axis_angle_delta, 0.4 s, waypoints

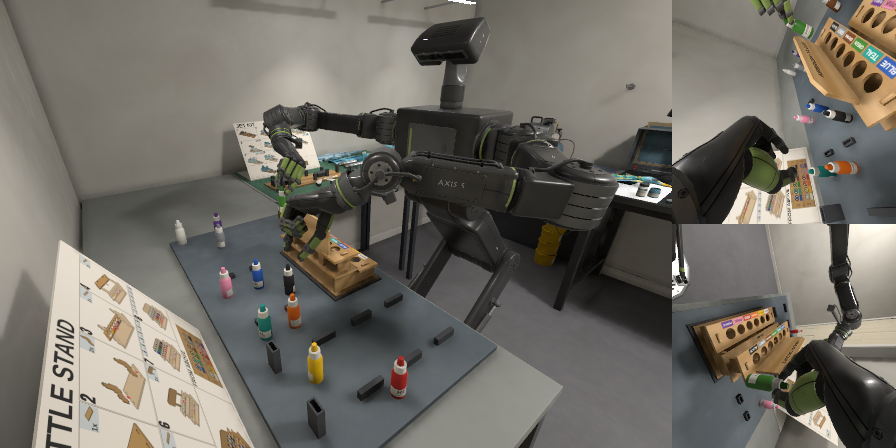R 482 -171 1002, 55 18 -81, -32 95 0, 6, tips 15 31 124, 16 60 125, 7 45 63, -10 42 56, -22 42 51. L 606 112 985, 54 0 -84, -22 97 -14, 12, tips 15 -28 125, 16 -66 126, 6 -43 74, -10 -40 66, -22 -39 60. Base. Camera 850 588 1283, -53 -74 -42, -81 59 -1

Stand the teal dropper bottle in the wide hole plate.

right position: -2.3 8.7 0.8; rotation: -0.03 0.04 1.00 7.8; gripper: 0.0; thumb: 0.1 1.0 -0.3; index: 0.2 -0.9 -0.3; middle: 0.0 0.0 0.0; ring: -0.1 0.0 0.0; little: 0.0 0.0 0.0
left position: 4.6 0.2 -2.8; rotation: 0.25 -0.43 -0.87 17.2; gripper: 1.2; thumb: 0.0 0.0 0.0; index: 0.0 0.0 0.0; middle: 0.0 0.0 0.0; ring: 0.0 0.0 0.0; little: 0.0 0.0 0.0
base: 0.0 0.0 0.0
